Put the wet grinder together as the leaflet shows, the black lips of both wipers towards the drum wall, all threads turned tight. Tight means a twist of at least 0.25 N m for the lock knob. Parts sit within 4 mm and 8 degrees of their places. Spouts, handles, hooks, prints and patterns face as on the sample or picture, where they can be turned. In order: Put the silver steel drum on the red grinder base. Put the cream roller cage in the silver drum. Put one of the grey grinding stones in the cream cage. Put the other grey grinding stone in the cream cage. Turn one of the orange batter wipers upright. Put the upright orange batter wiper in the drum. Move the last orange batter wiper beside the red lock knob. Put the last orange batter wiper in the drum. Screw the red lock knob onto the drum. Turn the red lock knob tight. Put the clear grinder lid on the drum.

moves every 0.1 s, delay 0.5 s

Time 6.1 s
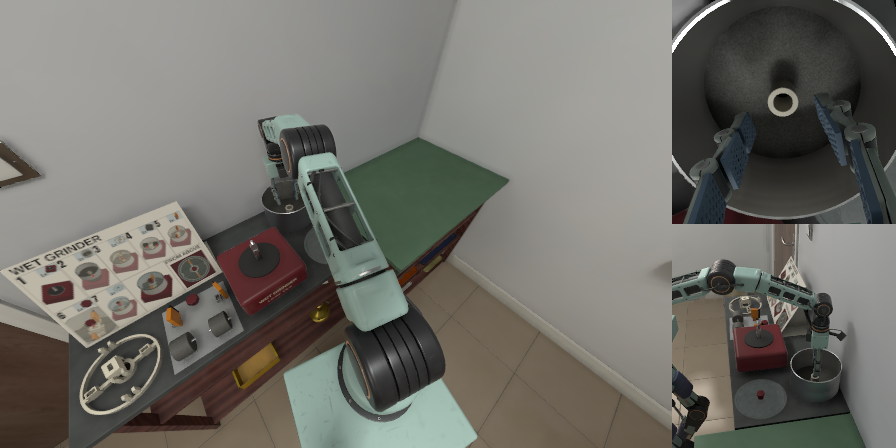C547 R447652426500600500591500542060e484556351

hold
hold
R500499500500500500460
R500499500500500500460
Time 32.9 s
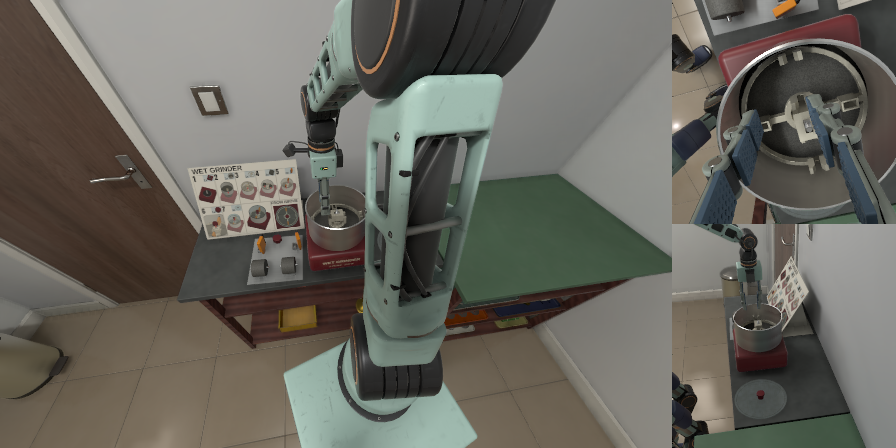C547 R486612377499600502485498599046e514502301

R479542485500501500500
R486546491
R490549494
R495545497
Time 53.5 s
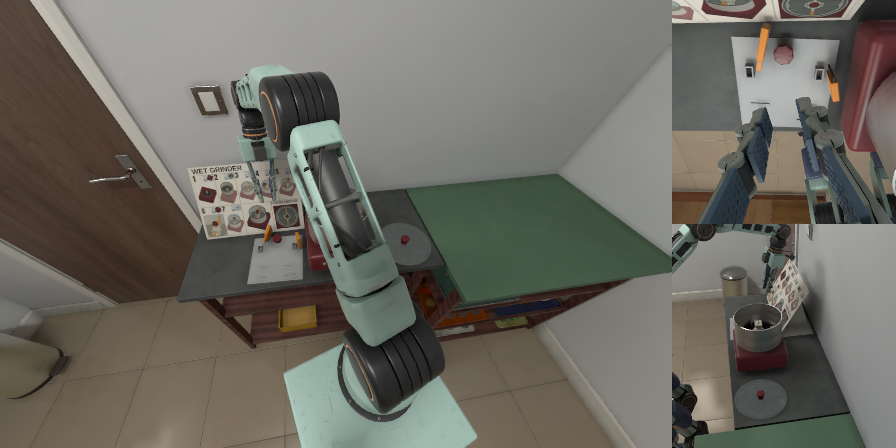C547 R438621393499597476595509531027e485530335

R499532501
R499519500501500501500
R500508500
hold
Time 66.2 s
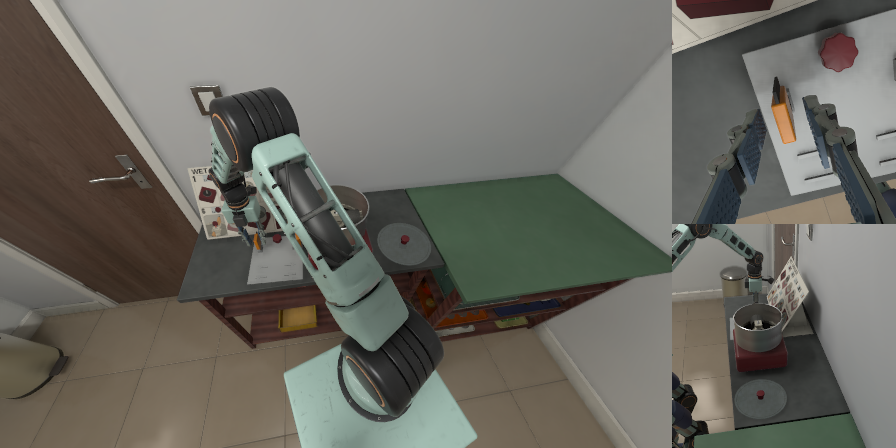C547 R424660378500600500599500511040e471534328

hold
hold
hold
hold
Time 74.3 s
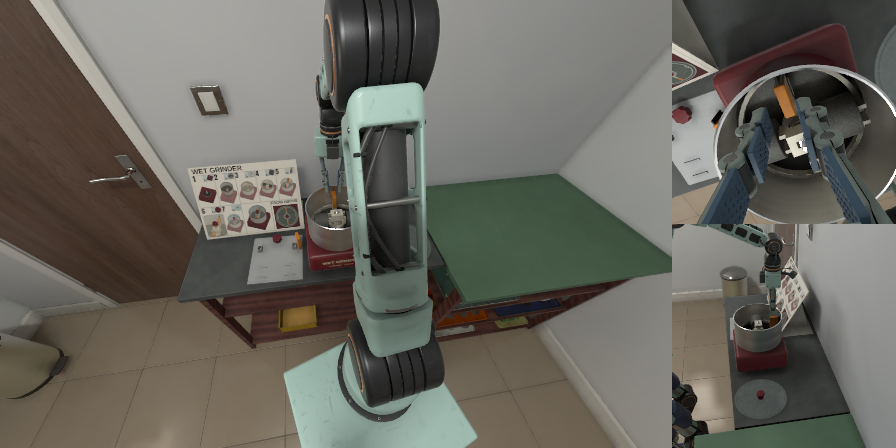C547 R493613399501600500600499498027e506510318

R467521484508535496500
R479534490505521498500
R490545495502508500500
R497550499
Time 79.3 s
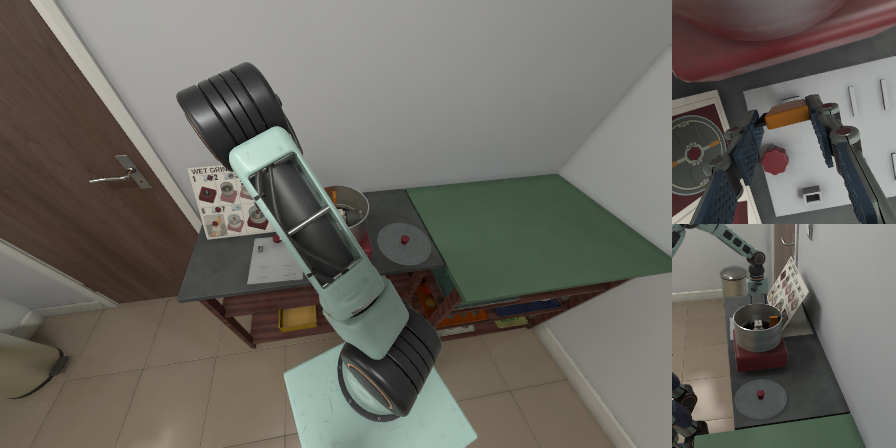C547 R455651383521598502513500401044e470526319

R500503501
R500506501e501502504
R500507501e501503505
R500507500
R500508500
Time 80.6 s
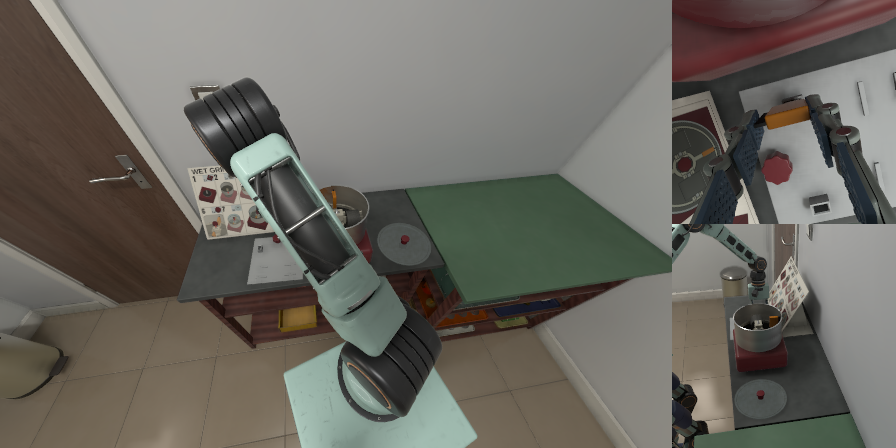C547 R455659384521598502511500401044e468531322

hold
hold
R500499500
R500496499499496500500
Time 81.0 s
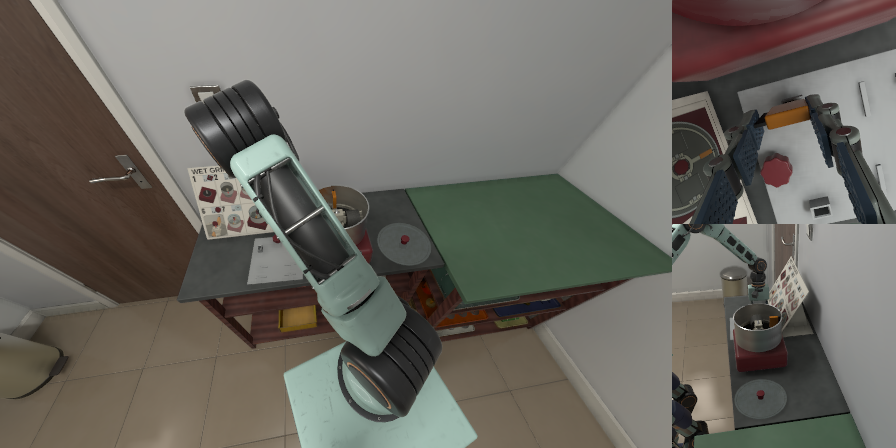C547 R455660384521598502511500401044e468532323

R501493498498490501500
R502491497495477503500
R502491498493464504500
R501492498492457504500
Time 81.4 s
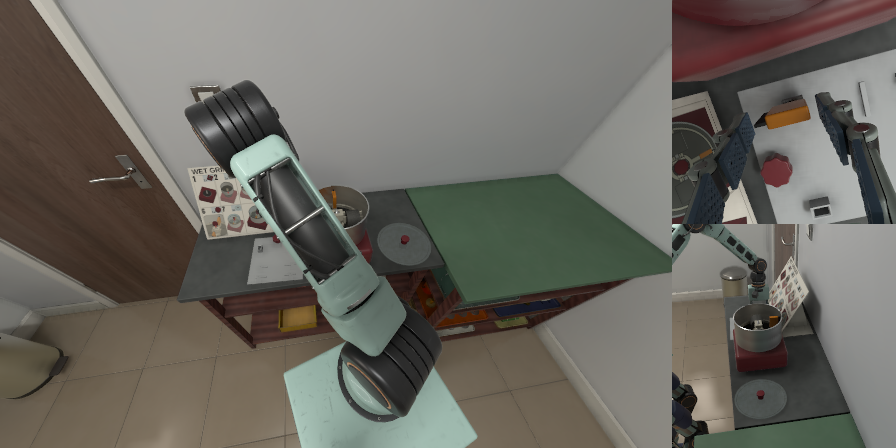C547 R455660384521598502511500401062e468532323

R500493498492455505500
R501493498493455505500
R502492498494454505466
R500492498495455505500
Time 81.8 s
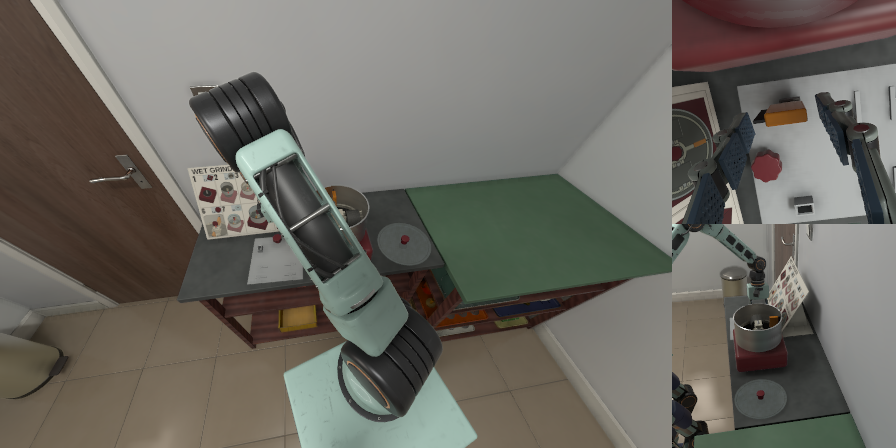C547 R455657383518598502530496405063e471528323

R501493498496458505500
R501493499498468504500
R501494499499479503500
R500498499499490501500
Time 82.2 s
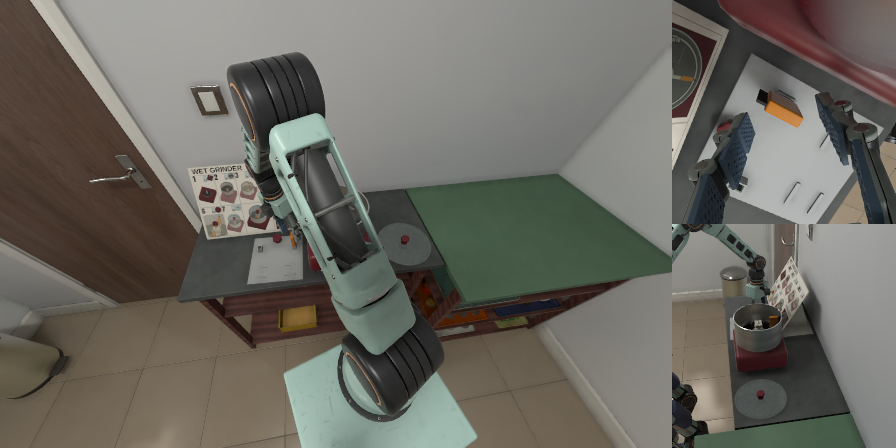C547 R455654382510599501583492445063e482524326

R500500500
R499500500500500500500e503501502
hold
hold
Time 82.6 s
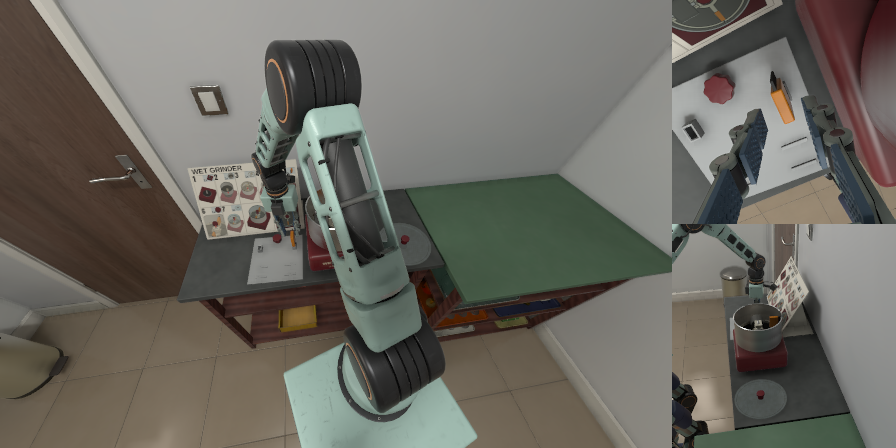C547 R456650381503600501600497502030e492521327

R501505501
R501511501500500501500
R501518502
R501521501500500501500
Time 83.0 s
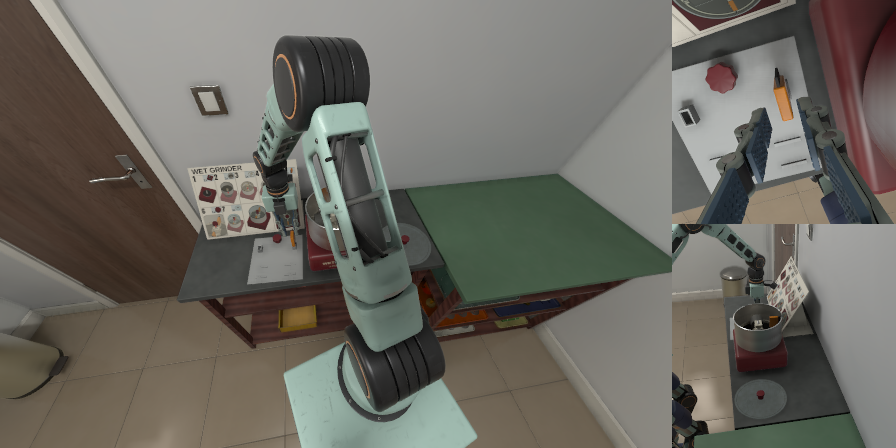C547 R456649381502600500599498512029e494520328

R500518501
R501513500
R501507500
hold
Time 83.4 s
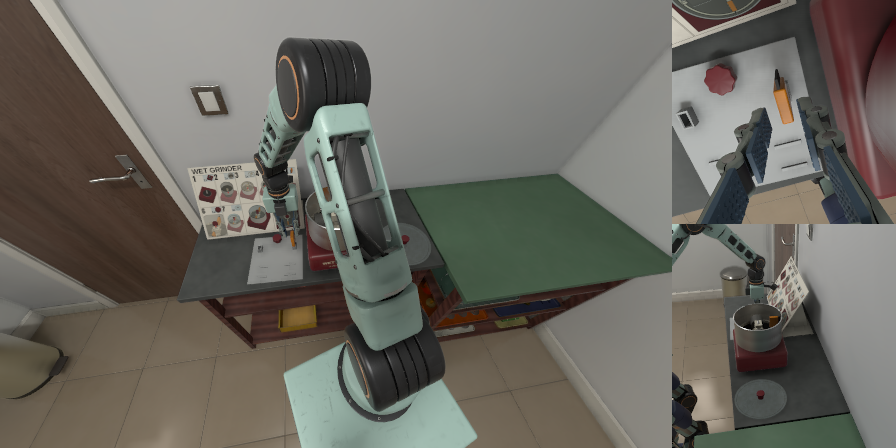C547 R456651381501600500599499512029e494521329

hold
R500500500500500500471
hold
hold
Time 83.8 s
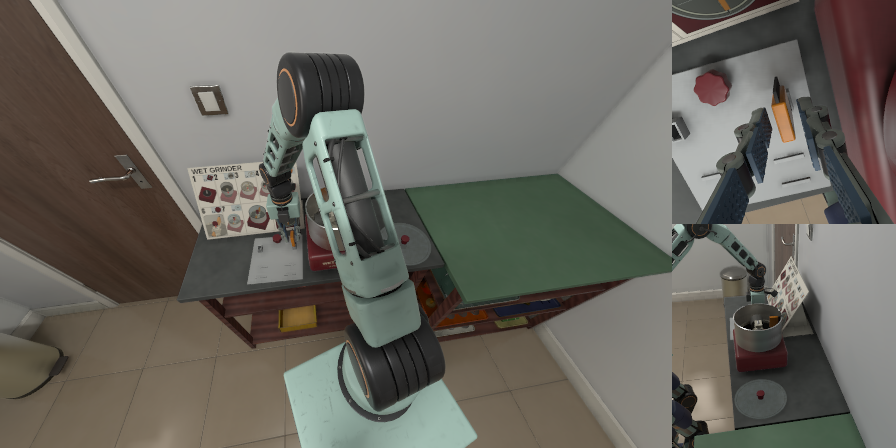C547 R456659382500600500599500512029e492525333

hold
hold
hold
hold
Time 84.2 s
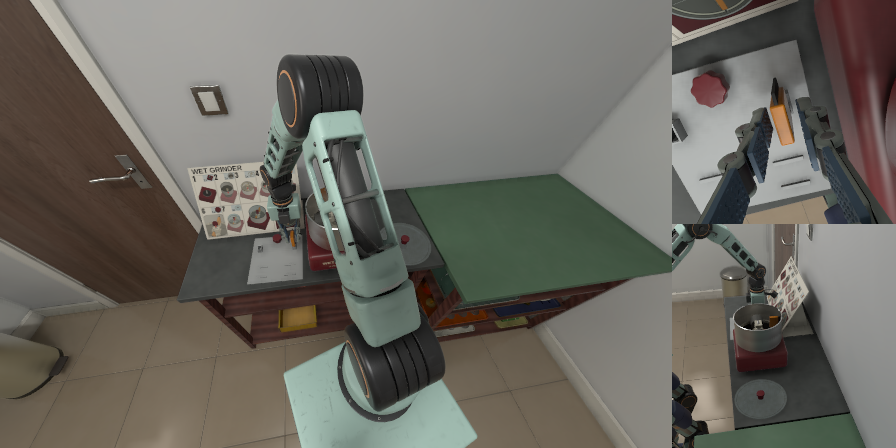C547 R456660382500600500599500512023e492525333

hold
R500493500
R499484500500499500500
R500472500499490500500
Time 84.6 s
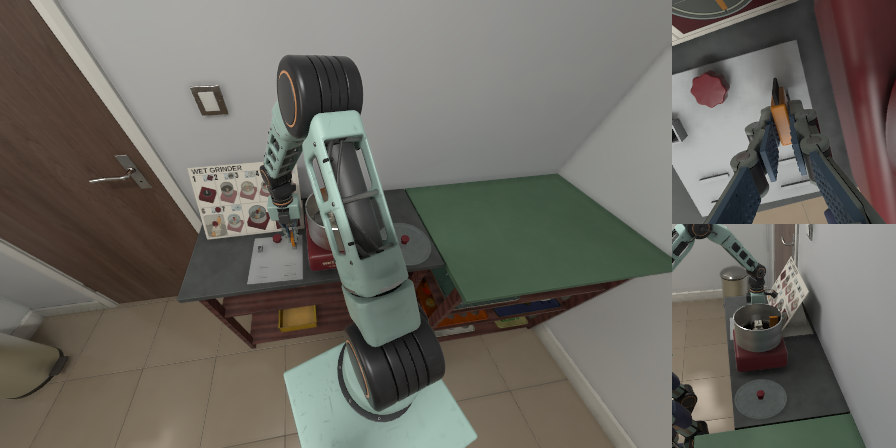C547 R456660382500600500599500512011e492525333

R500462500499479500500
R501454499499468500500
R501449499499460500500
R502448499499456500500
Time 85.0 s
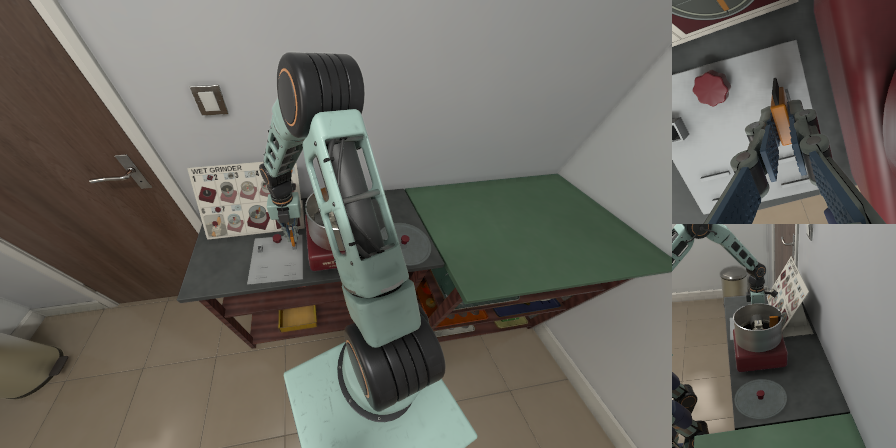C547 R456658382500600500599500512011e493525332

R503451499499454500500
R504455499499453500500
R505456499498453500500
R507457498498453500500
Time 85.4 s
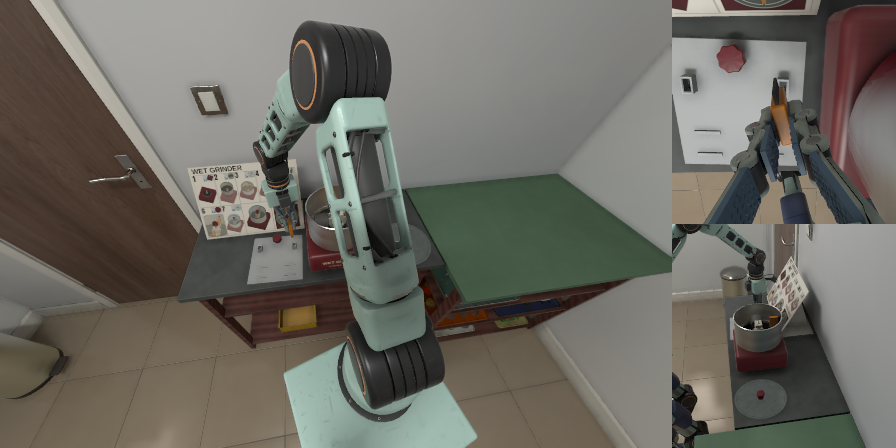C547 R456640382500600500588500548011e499518327

R510459497499453500500e517492489
R517464496499452500500
R525470494499452500500
R533483491499452500500
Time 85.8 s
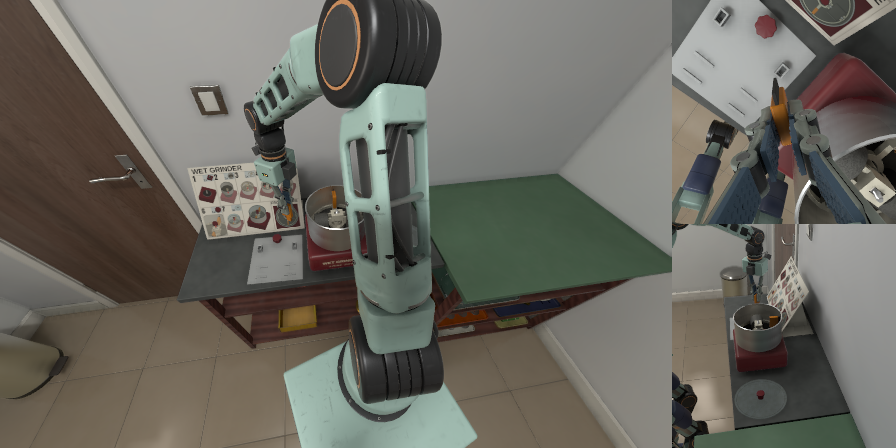C547 R458618381500600500536500593011e507511320

R541496489499453500500
R545504489499453500500
R547508489499452500500
R547513488499454500500
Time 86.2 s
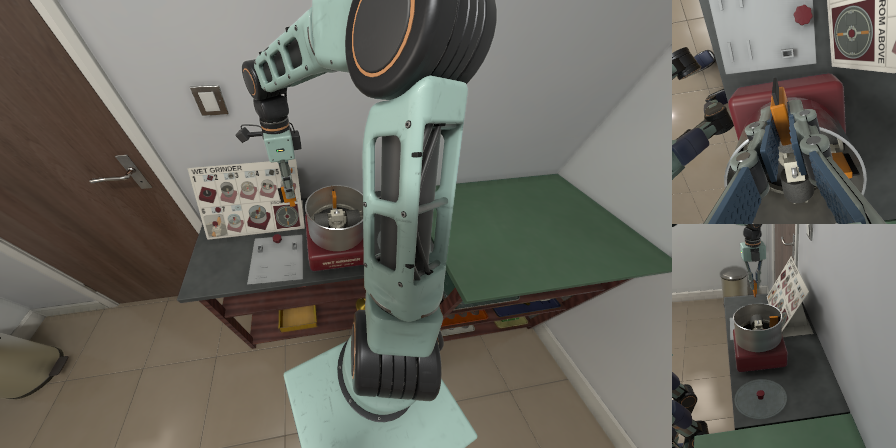C547 R464601380500600500465500594011e515507314

R544520489499458500500
R531529492499466500500e513501500
R517535496499475499500
R506529499500487499500
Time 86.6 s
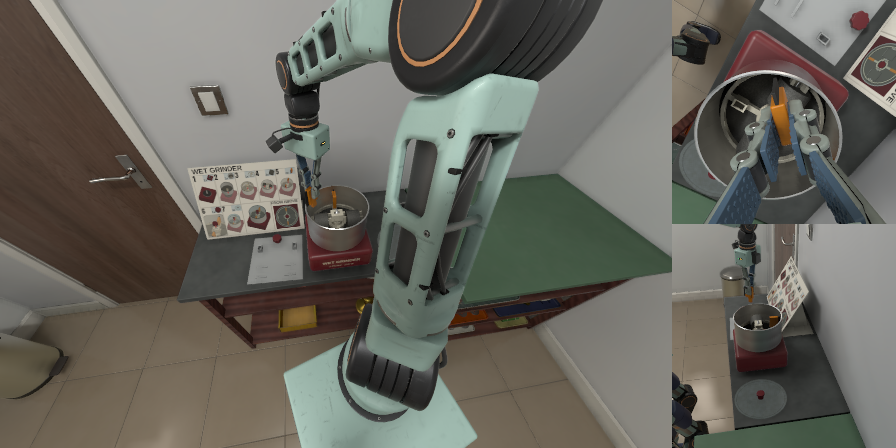C547 R483599376500600500411500547011e522503303

R501519499
R500508499
hold
hold
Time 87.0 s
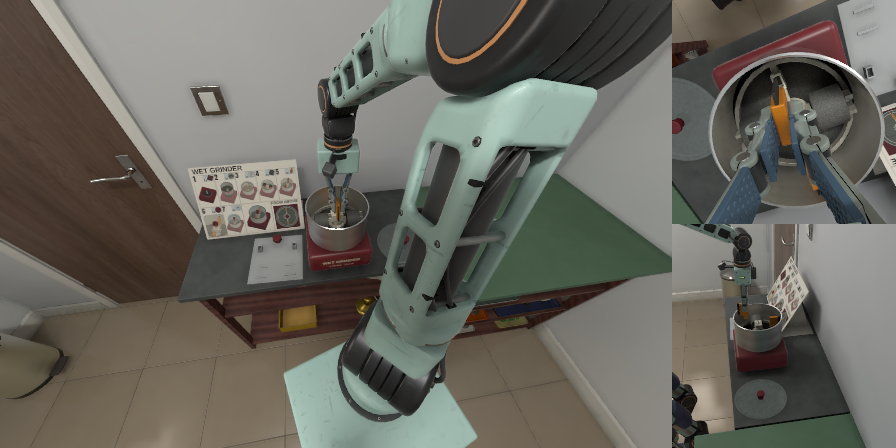C547 R499610372500600500400500492011e527501297

R500503497500500502500
R500507495
R501508495500501502500
R501508497
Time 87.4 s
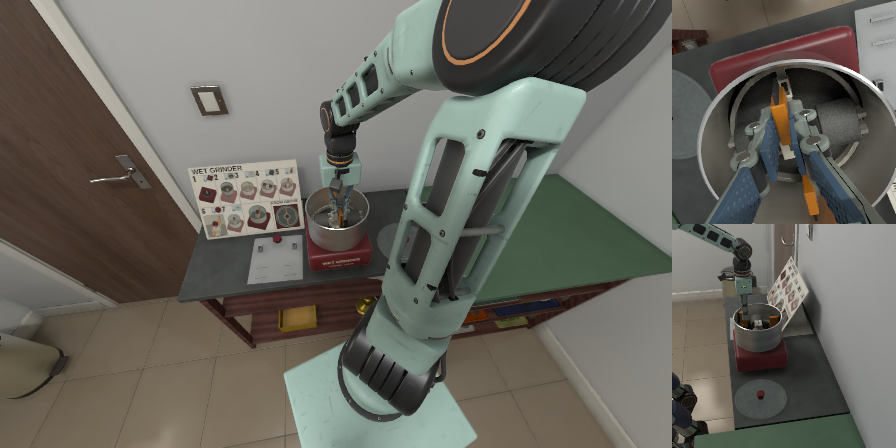C547 R500617372500600500401500484011e530503301

R500508498500500501500
R500508499
R500508499503500501500
R500508499506500501500
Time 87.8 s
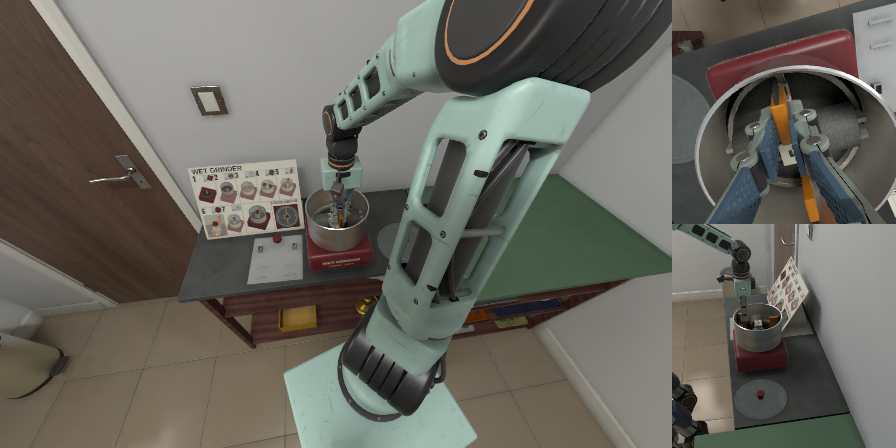C547 R500619370498600500401498484011e530503301

R500508499505500500500
R500512500502500500500
R500514501
R500516501
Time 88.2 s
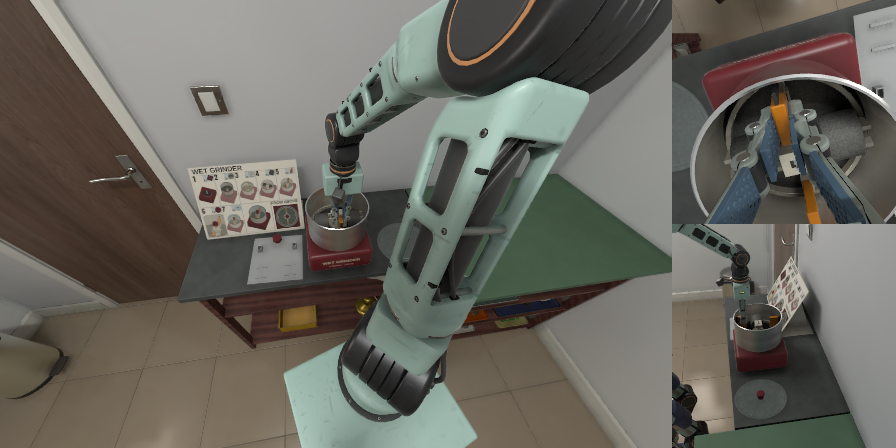C547 R500623369497600500401497485011e531503302

R500517501
R500515501
R500514501500500500500
hold
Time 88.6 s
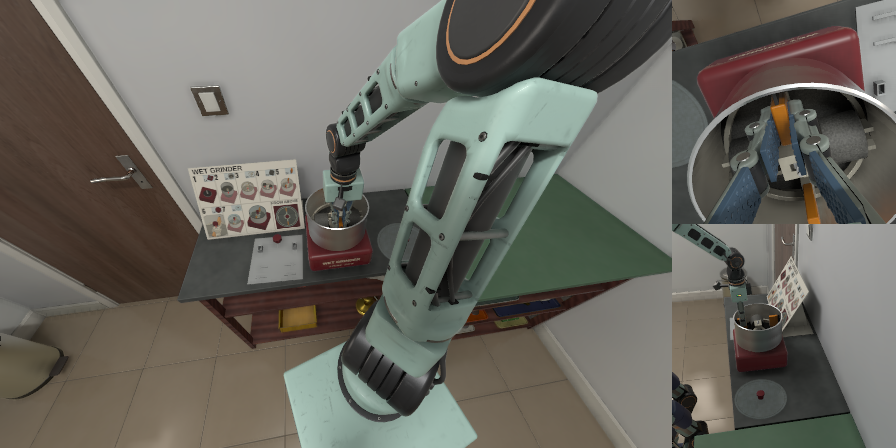C547 R500625369496600506401497484011e530502300

hold
R500510502498500500500
R500505502496500500500
R500501501496500500500
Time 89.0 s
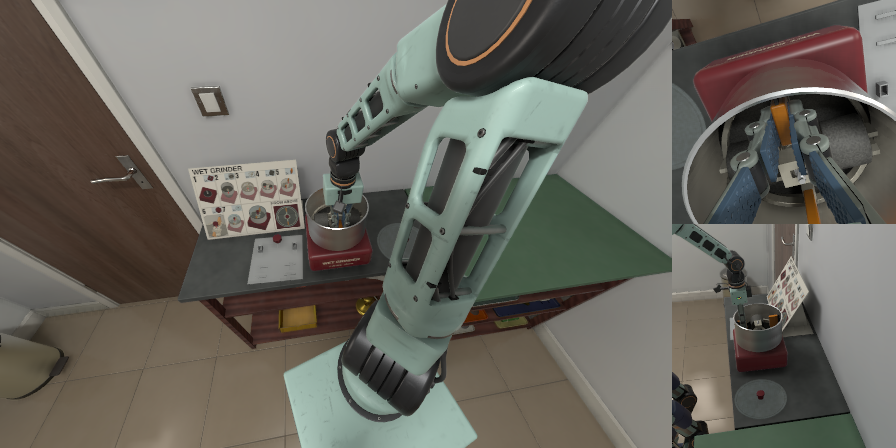C547 R500627370496600507401497484011e530503303

R500498501497500500500
R500497500498500499500
hold
hold
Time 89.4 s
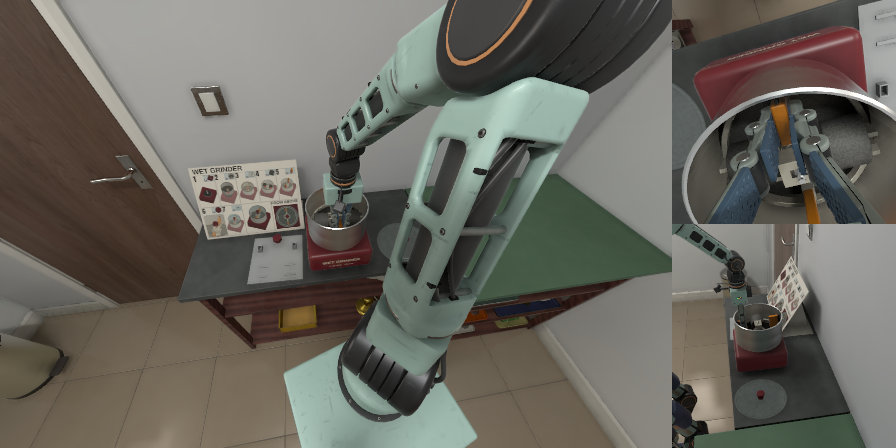C547 R500627370496600506401497484011e530503302

hold
R500500500500500501516
hold
hold
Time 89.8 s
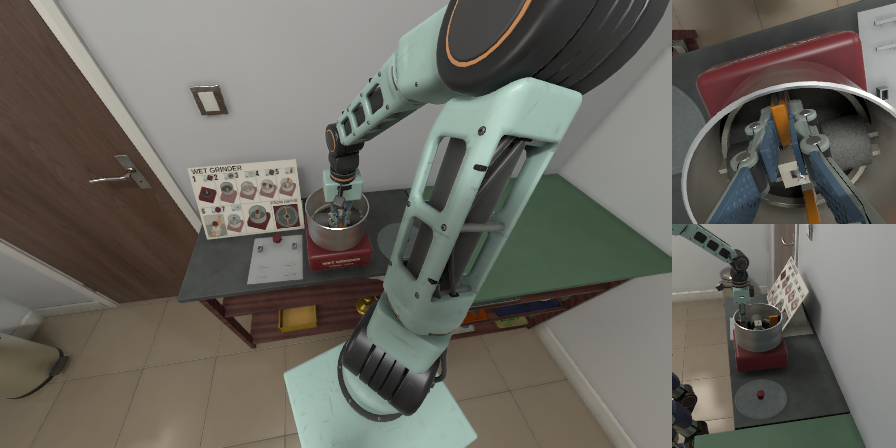C547 R500627369497600501401497484011e531504304

R500500500
hold
hold
R500494500
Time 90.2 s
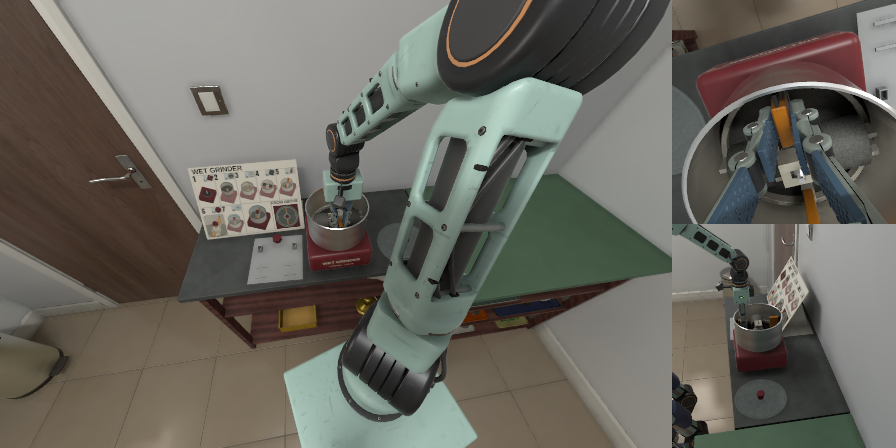C547 R500627369496600501401497484019e532504304

R500486500
R499475501500501500500
R495466502500502499500
R484464505500502499500
R471468510499503500500
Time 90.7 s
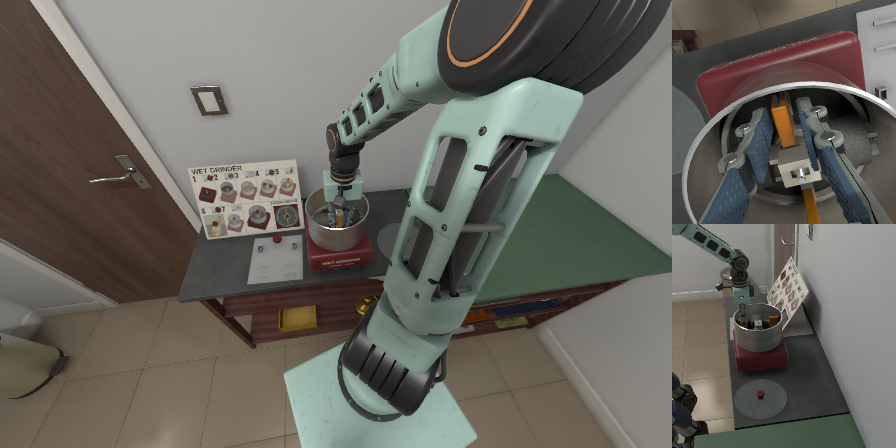C547 R500626369496600502401497484027e532504304

R461481514499504500500
R455493516499503499500
R453501516500503499500
R451505517500504500527
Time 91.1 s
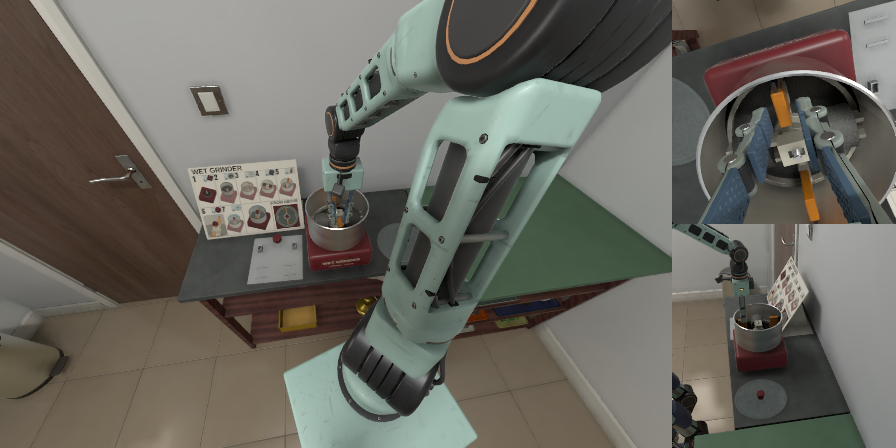C547 R499616370497600502401497486027e528501297

R453510516500504500500
R455515516500504500500
R457520515501504500500
R460525514501504500500
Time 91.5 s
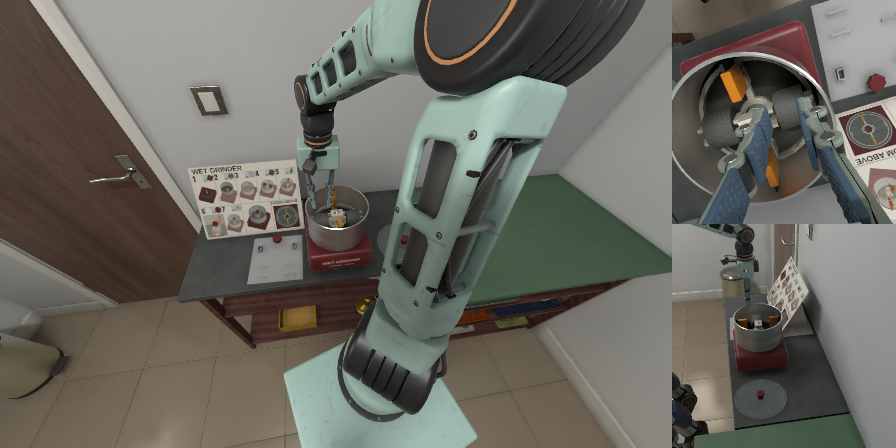C547 R483606375498600501400498490027e526503304

R464532512501504500500
R469537511501504500500
R474542509501504500500
R481545507500503500500
